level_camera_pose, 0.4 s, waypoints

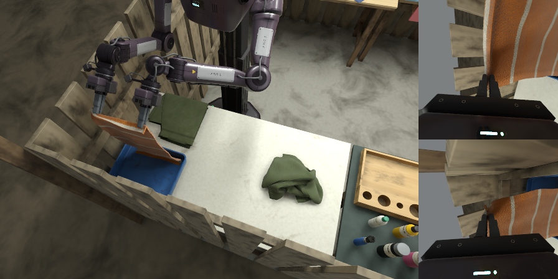R -488 758 525, -31 52 -80, 19 85 49, 4. L -311 759 457, -31 52 -80, 19 85 48, 4. Base. Camera 1211, -8 89 45, 100 9 0
R378689381469552420519585549004 L422690364469552420519585548004 B500500500

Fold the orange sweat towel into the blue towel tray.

R376689377469552420519585549004 L421690360470553421519585549004
